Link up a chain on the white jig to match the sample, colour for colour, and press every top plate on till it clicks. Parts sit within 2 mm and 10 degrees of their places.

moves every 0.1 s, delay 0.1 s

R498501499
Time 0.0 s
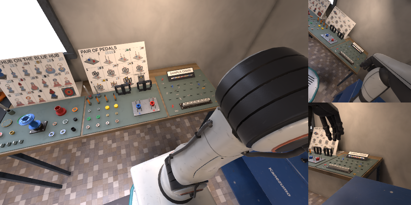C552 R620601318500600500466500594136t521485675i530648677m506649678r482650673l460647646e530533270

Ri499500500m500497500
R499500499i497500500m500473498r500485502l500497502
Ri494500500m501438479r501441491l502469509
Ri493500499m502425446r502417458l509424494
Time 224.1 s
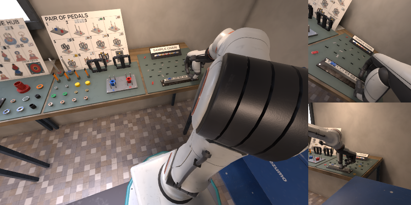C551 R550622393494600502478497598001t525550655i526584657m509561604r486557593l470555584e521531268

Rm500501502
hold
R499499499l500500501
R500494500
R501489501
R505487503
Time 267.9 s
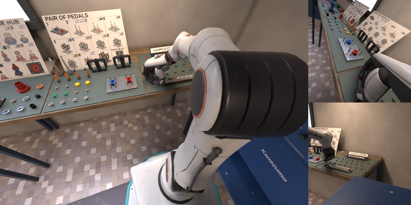C551 R497628385494600498420497560000t524550655i526580656m509562602r486558590l470555581e522531272

Rm500500502r500500502l501500503
Rr500500502l501500502
Ri500501500m500500501
R498501498l500500501
R497501496
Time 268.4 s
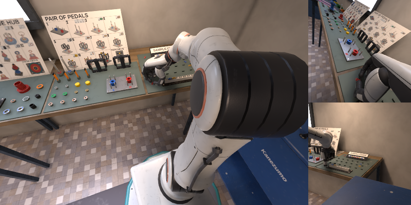C551 R497628385494600498420497560002t524550655i526584656m509562605r486558594l470555584e521531272

R497501496
hold
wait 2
Rt500505500i500495500
hold
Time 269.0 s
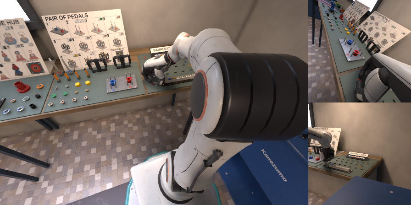C551 R497628384494600498420497560001t524550655i526584656m509562605r486558594l469555584e521531271

Rt500505500i500495500
Rt500504500i501495500
Rt500503500i501495500
Rt500499499i500499499
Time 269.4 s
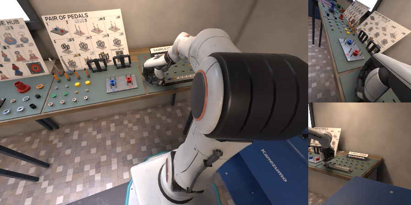C551 R497628384494600498420497560000t524555655i526578657m509561605r486558594l469555584e521531271

R499501499t500502498i500497498m500500498r500500498l501501498
Ri501497497m500500495r500500496l501501496
Rt501504498r500500496
Rm500500495r500500496l501501496
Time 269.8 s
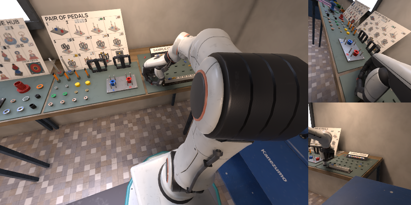C551 R497628384494600498420497560000t524554655i527577656m509562601r486558591l470556581e521531271

Ri500497499m500500496r500500496l501501497
Rm500500496r500500496l500501497
Rm500500496r500501496l500501497
hold
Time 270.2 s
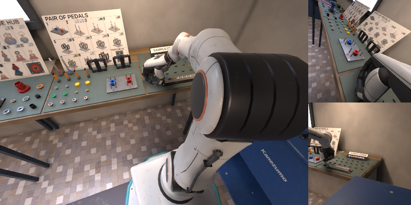C551 R497628384494600498420497560000t524555654i526577657m509562596r486558586l470557577e521531271

Rm500501497r499501497l500501497
Rl502499499
hold
hold
hold
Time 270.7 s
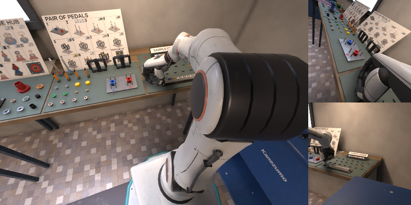C551 R497628384494600498420497560000t524555654i526577657m509563592r486559583l471557575e521531271

Rl502500501
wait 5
R499499499
R499497499
R499493499
R499491499
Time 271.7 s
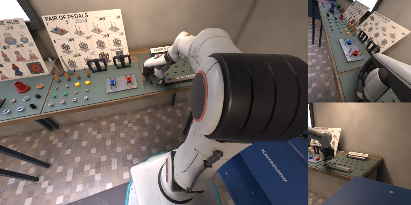C551 R497627384494600498420497560000t524555654i526577657m509563592r486559583l471557575e521531270

R499490500
R498491500
R498492499
R499494499
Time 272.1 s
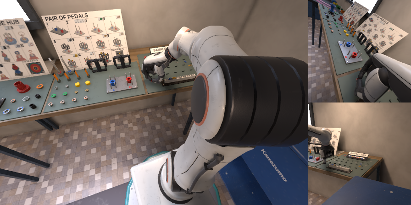C551 R497623384494600498420497560000t524555654i526577657m509563592r486559583l471557575e521531269

hold
hold
hold
R505492500500504500500
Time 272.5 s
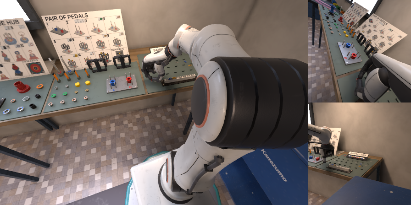C551 R497621384494600498420497560000t524555654i526577657m509563592r486559583l471557575e521531269

R512485501500509500500
R522486503500514500500
R530493505500517499500
R534497506500519499500
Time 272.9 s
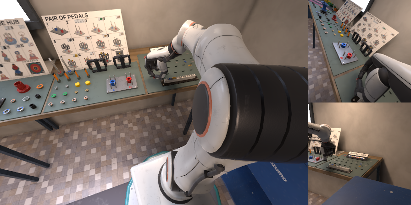C551 R504616385493600498431496572000t524555654i526577657m509563592r486559583l471557575e521531264

R535500506500519499500
R535501506500519499500
R536501506501519499500
R535501506501519499500
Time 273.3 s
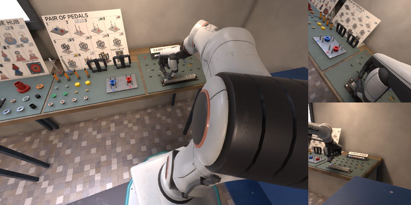C551 R520616388492600500454497589000t524555654i526577657m509563592r486559583l471557575e520531260

R534501506500518498500
R527501505500514498500
R520501504500510498500
R510501502
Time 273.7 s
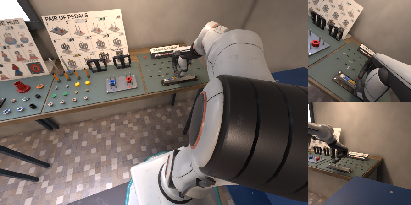C551 R534616391493600502476496597000t524555654i526577657m509563592r486559583l471557575e519531260

R502501500500502499500
R499501499
hold
R498502499
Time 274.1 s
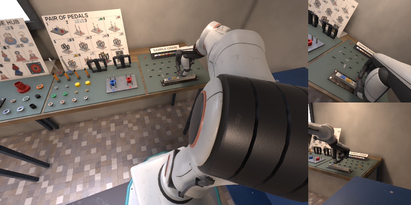C551 R536616391494600502480497598000t524555654i526577657m509563592r486559583l471557575e519531260

R496504496
R494507493
R494509493
R496509495
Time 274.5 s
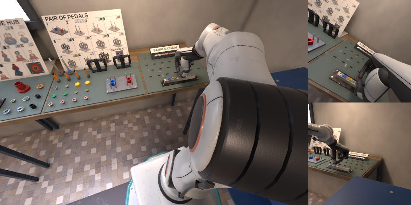C551 R534618389494600502479497598000t524555654i526577657m509563592r486559583l471557575e519532258

R497507497
R498505499
hold
hold
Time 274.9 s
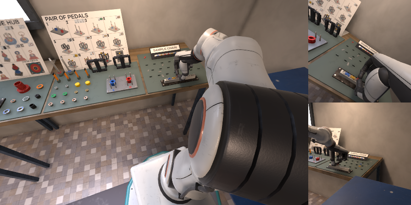C551 R534620389494600502479497598000t524555654i526577657m509563592r486559583l471557575e519532258

hold
R498502499
R498503499
R498504500
R499504500
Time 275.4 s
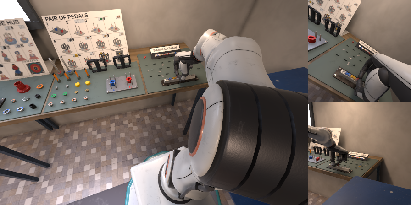C551 R534621389494600502479497598000t524555654i526577657m509563592r486559583l471557575e519532258

R499504499
R499503499
R498502499
hold
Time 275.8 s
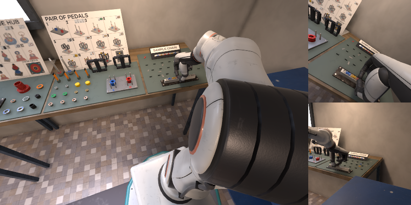C551 R534622389494600502479497598000t524555654i526577657m509563592r486559583l471557575e519532258

hold
Rt500503499i500498499l500499500
Rt500501500i500499500l500500501
Rt500499500i500501500l501500500
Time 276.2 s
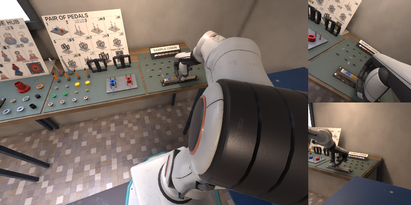C551 R534622389494600502479497598000t524555654i526578657m509563592r486559583l470557575e519532258

Rt500498500i500502500r501500500l500501500
Rt500497500i500502500
Rt500497500i499503500
Rt500497500i499503500
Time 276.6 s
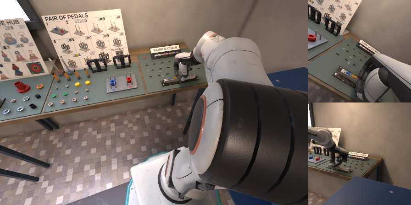C551 R534622389494600502479497598000t524552655i526580657m509563592r487559583l470557575e519532258

Ri499504500m500500503r500499503l500500502
Rm500501505l499500504
Ri500501500m500500506r499499503l500499505
Rm499501506r499499503l500500504
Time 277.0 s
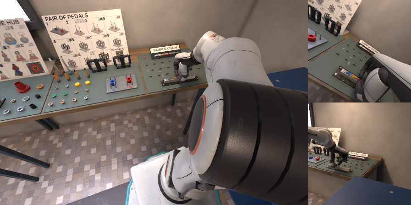C551 R534622389494600502479497598002t524550654i525584657m509563597r486558586l469557579e519532258

Rm499500503
R499500500m500500503r500500503l500500502
R500494500m500500503r500500503l500500502
R501488501m500500503r500500503
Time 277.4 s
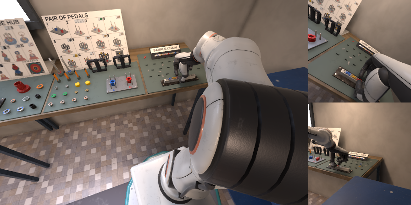C551 R534621389494600502479497598002t524550655i526584657m509563602r486557590l469557582e519532258

R505485503m500500503r500500503l501499501
R507487504l501499501
R505493503500501500500m500499502r500500502l501499501
hold
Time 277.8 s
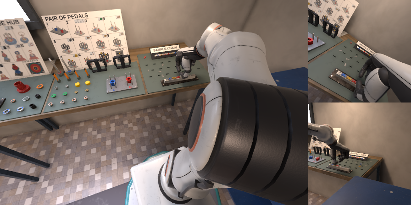C551 R537615390494600502480496598002t524550655i526584657m509562605r486557593l470556584e519531259

hold
hold
hold
R491501508500498499500t500497500i499503500
R483500518500495499500t500496500
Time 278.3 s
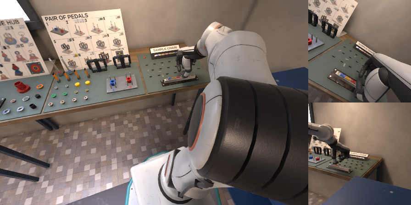C551 R536615392494600502479496598002t524549655i525585657m509562605r486557594l470556584e519531260

R477501527500493500500
R473501532500492500500
R469501535500491500500
R468500537501491501500
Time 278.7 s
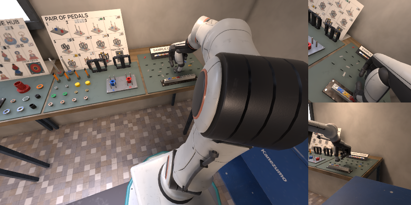C551 R525616405495600500467498595007t524546655i525587657m509562605r486557594l470556584e522531274

R468500538501491501500
R468501538501490501500
R468501537502490501500
R468500537502491501500
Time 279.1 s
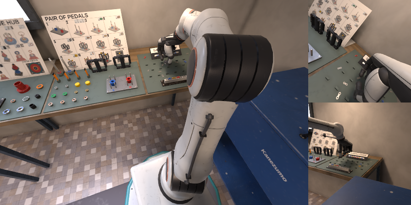C551 R512616422495600499454498589007t524546655i525587657m509562605r486557594l470556584e523535292

R468500537501491501500
R468500538501490501500
R468500538502490501500
R468501537502491501500
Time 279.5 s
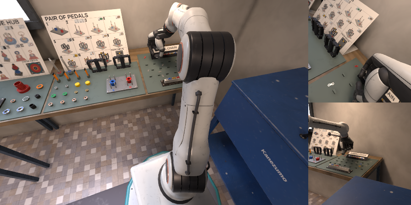C551 R498616438495600498441498581007t524546655i525587657m509562605r486557594l470556584e521542311

R472503533501492501500
R476506527501493501500
R484510519502495502500
R489512512502497502500
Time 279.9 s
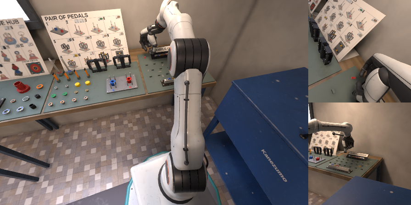C551 R488618451495600498433498574007t524546655i525587657m509562605r486557594l470556584e518553326

R495508505501498501500
R498503500
hold
hold
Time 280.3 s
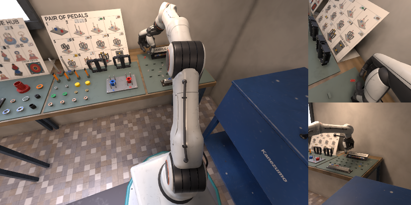C551 R487620452494600498431497573007t524546655i525587657m509562605r486557594l470556584e518555328

hold
R499500499
R498502498503500498500
R495505497507501493500
R493507495510501490500
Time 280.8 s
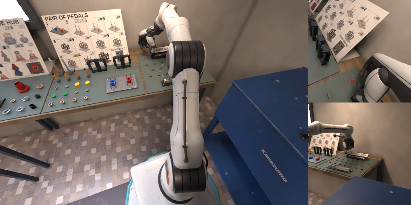C551 R487621452496600501431497573007t524546655i525587657m509562605r486557594l470556584e517552325

R493507495511501488500
R494508495511501488500
R493509495512500488500
R495510496510500490500
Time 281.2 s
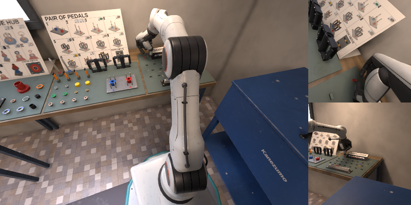C551 R485624452513598517432497573007t524546655i525587657m509562605r486557594l470556584e513546316

R496510497506500493500
R498509498503500496500
R499508499
R499505499
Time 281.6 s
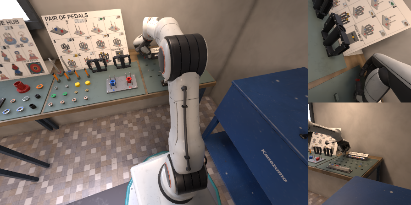C551 R485628452522594525432497573007t524546655i525587657m509562605r486557594l470556584e512545314

hold
Ri500501500
hold
Rt501501501
Rt500505501i500496501
hold
Ri500495500
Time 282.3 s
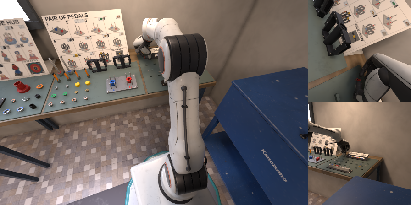C551 R485628452522594525432496573003t524549655i525585657m509561605r486557594l470556584e512545314

Rt501503500i501495500
Rt501503500i501495500
Rt501503500i501495500
Rt500503500i500495501
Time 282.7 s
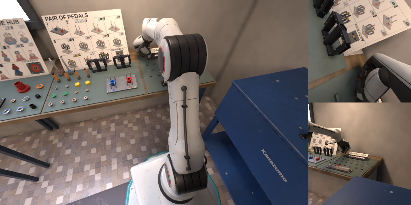C551 R485628452522594525432496573000t524553655i526580656m509561605r486557594l470556584e512545314

Rt500504500i500496501
Rt500499500i500500501
R500505498t500502498i500499498m500500499r500501499l500500499
Rt501503498i501497498m500500495r500500496l500500496
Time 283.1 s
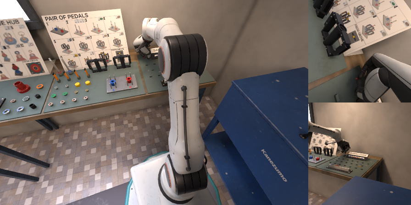C551 R484628452522594525432496573000t524553655i526578657m509561605r486557594l470556584e512545314

Rr500500496l501501496
Rm500500495r500500496l501501496
Rm500500496r500500496l501501497
Ri500497499m500500496r500500496l500501497
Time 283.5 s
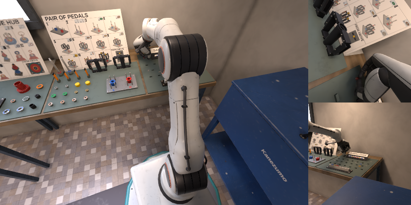C551 R485628452522594525432496573000t524554654i527578656m509562599r486557589l470557579e512545314

Rm500500496r500501496l500501497
Rm500500496r500501496l500501497
hold
Rm500501497r499502498l500501498
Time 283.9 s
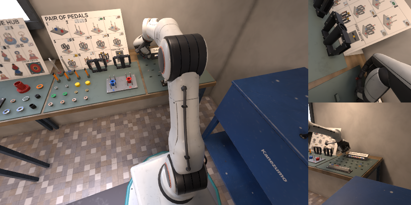C551 R485628452522594525432496573000t524554654i526578656m509562594r486558584l470558575e512545314

R500503498
R500502498
R499500498m500501500r500501499
R499498498
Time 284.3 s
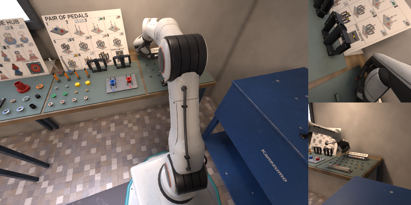C551 R485628452522594525432497573000t524554655i526578656m509563591r486559582l469559574e512545314

R499495499
R499493499t500502499m500500501l501499501
R499494499i500498499m500499502r500500502l501499502
Rm500499503r500499503l501499503
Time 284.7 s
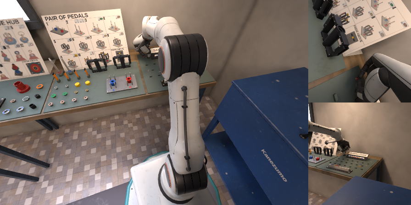C551 R485626452522595524432497573000t524554655i526578656m509563593r486560582l469558575e512545314

Rm500499503
Rm500500503
hold
Rr500500501l501499499
hold
